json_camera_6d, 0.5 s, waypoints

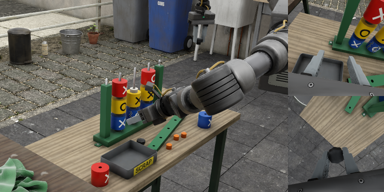R 247 -254 1833, -6 92 39, -94 8 -34, 29. L -28 79 1423, -68 30 66, 61 -27 75, 52. Base. Camera 783, 6 -92 -38
{"right": {"position": [0.247, -0.254, 1.833], "rotation": [0.348, 0.382, -0.856, -0.935, 0.080, -0.345], "gripper": 0.029}, "left": {"position": [-0.028, 0.079, 1.423], "rotation": [-0.403, -0.915, 0.003, 0.609, -0.266, 0.747], "gripper": 0.052}, "base": [0.000, 0.000, 0.000]}

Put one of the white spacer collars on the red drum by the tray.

{"right": {"position": [0.247, -0.254, 1.833], "rotation": [0.348, 0.382, -0.856, -0.935, 0.080, -0.345], "gripper": 0.018}, "left": {"position": [-0.005, -0.031, 1.602], "rotation": [-0.403, -0.915, 0.002, 0.610, -0.267, 0.746], "gripper": 0.052}, "base": [0.000, 0.000, 0.000]}
